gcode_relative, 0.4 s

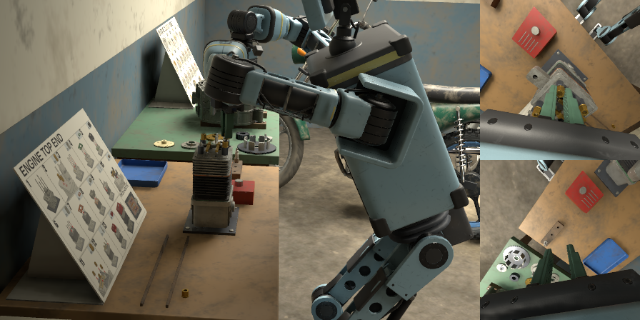R 390 -329 316, 0 0 -100, 60 80 0, 25. L 409 -41 250, 0 0 -100, -50 87 0, 13. Base. Camera 292 1693 760, 4 -95 -32, -100 -6 3

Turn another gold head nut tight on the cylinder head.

T2 G91 G1 X0.0 Y0.5 Z-0.2 A-0.4 B0.0 C-49.0 S0.1
